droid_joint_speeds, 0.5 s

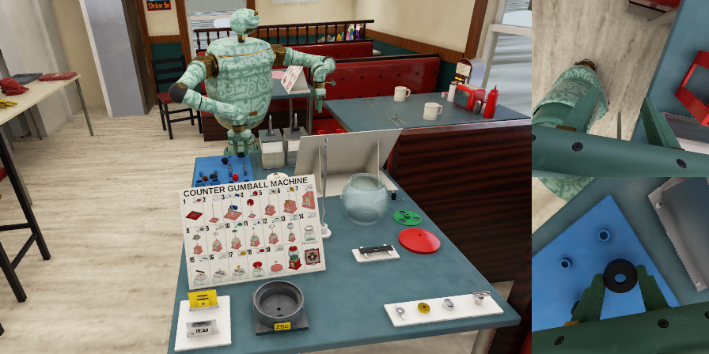R joints 87 53 -113 121 -137 78 -76, 373 -232 44, 1 1 -100, 78 63 1, 41. L joints 74 60 -70 122 118 -117 -20, 413 265 179, 0 0 -100, 87 -49 0, 56. Torso joints 303. Base. Camera 1827 -1095 778, -73 51 -46, 59 81 -4

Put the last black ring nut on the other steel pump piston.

[0.53, -0.06, 0.24, 0.15, 0.45, 0.50, -0.28, 0.99, 0.00, 0.00, 0.00, 0.00, 0.00, 0.00, 0.00, 0.49, 0.000, 0.000, 0.000, 0.000]
